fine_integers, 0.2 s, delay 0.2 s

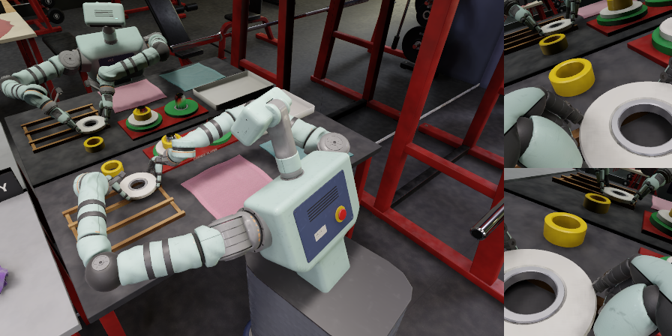R 618 185 28, 9 49 -87, 99 -17 0, 52, tips 11 -5 105, 11 83 105, 5 36 61. L 634 292 29, -6 -49 -87, -99 13 0, 52, tips 11 5 105, 11 -84 105, 5 -37 61. Base. Camera -308 611 840, 55 -55 -63, -72 -70 -1
61765,18504,2828,-21097,-17772,-5608,5212,1050,-494,10462,1100,8321,10545,516,3634,6099,63360,29230,2917,17900,-20370,4752,5221,1061,470,10466,1108,-8356,10536,520,-3665,6097,0,0,0

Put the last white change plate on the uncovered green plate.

61863,19124,3070,-21066,-17793,-5619,3638,1344,965,10739,1354,6991,10746,517,3635,5657,63325,28345,3135,17849,-20390,4756,3616,1424,-918,10676,1299,-7012,10830,521,-3667,5664,4,-4,-1
